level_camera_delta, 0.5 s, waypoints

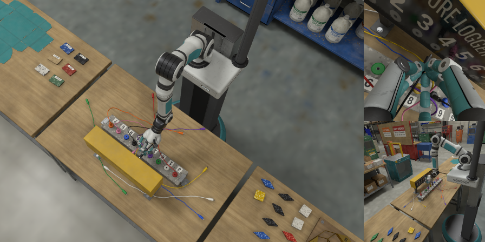R -104 1805 655, -42 73 -54, -63 19 75, 7, tips 0 -11 145, 10 -3 144, 7 9 144, -6 11 144, -11 -6 144. Base. Camera 1965, 5 90 42, 100 -6 0

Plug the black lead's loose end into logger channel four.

R488500485500500500493t500503498i496501498m497496497r502493496l505504497 B500500500
